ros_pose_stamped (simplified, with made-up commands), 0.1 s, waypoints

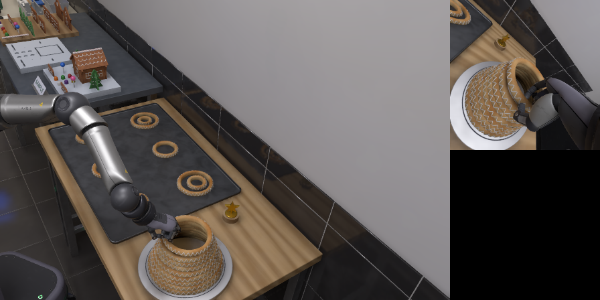R 33 -741 131, 0 0 -100, 51 -86 -1, 3, tips 16 29 90, 16 52 91, 6 38 52, -8 36 47. Base. Camera -652 -1095 1022, 77 23 -60, 35 -93 9
pose: {position: {x: 0.0327, y: -0.7413, z: 0.1311}, orientation: {x: -0.965, y: -0.264, z: 0.001, w: 0.003}}
gripper: {position: 0.0033}
thumb: {thumb_x: 0.0157, thumb_y: 0.0293, thumb_z: 0.0902}
index: {index_x: 0.0156, index_y: 0.0524, index_z: 0.0914}
middle: {middle_x: 0.0057, middle_y: 0.0381, middle_z: 0.0523}
ring: {ring_x: -0.0083, ring_y: 0.0358, ring_z: 0.0465}
base: {forward: 0.0000, left: 0.0000, turn_left: 0.000}

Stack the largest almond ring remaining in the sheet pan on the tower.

pose: {position: {x: 0.0276, y: -0.7418, z: 0.1264}, orientation: {x: -0.961, y: -0.278, z: 0.000, w: 0.003}}
gripper: {position: 0.0000}
thumb: {thumb_x: 0.0172, thumb_y: 0.0385, thumb_z: 0.0860}
index: {index_x: 0.0169, index_y: 0.0439, index_z: 0.0868}
middle: {middle_x: 0.0057, middle_y: 0.0372, middle_z: 0.0531}
ring: {ring_x: -0.0082, ring_y: 0.0349, ring_z: 0.0473}
base: {forward: -0.0002, left: 0.0000, turn_left: 0.000}
